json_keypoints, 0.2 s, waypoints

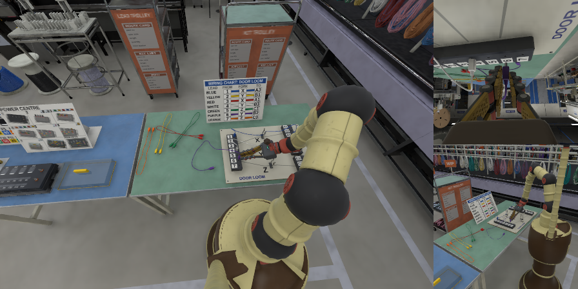R 434 -74 96, 22 81 -54, -96 26 0, 12. Base. Head -13 57. Camera 44 173 902, 53 -12 -84, -22 -98 0
{"arm": {"points": [407.2, -171.1, 160.9, 449.0, -77.7, 96.2, 418.5, -69.4, 96.3]}, "base": [0.0, 0.0, 0.000], "head": [-0.219, 0.999]}

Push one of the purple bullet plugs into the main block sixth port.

{"arm": {"points": [407.1, -171.8, 150.3, 443.3, -76.9, 85.7, 424.0, -71.6, 85.8]}, "base": [-0.2, -0.7, 0.000]}
